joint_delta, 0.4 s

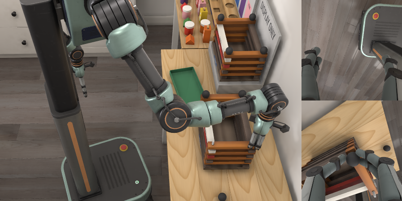R joints 17 32 76 30 -95 127, 489 -465 979, 0 0 -100, -70 -72 0, 23, tips 0 -21 145, 12 16 146, -12 23 147. L joints -41 8 68 13 -27 84, 0 300 677, 0 0 -100, 0 -100 0, 126, tips 0 75 145, 12 -74 147, -12 -74 147. Torso joints 916. Base. Camera -116 -985 2044, 23 59 -77, 93 -36 1

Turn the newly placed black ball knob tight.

R499500501501500500514t500494501i500512500m500503500 B500500500
